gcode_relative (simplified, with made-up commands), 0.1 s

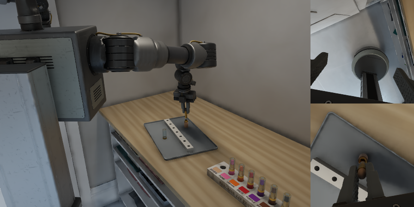R 572 -464 105, 16 -6 -98, -36 -93 0, 14. L 578 257 435, 0 0 -100, 0 -100 0, 110. Camera -712 -467 675, 92 12 -38, 11 -99 -5

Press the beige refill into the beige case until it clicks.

T1 G91 G1 X0.5 Y-0.3 Z-3.4 A0.0 B0.0 C0.0 S0.0
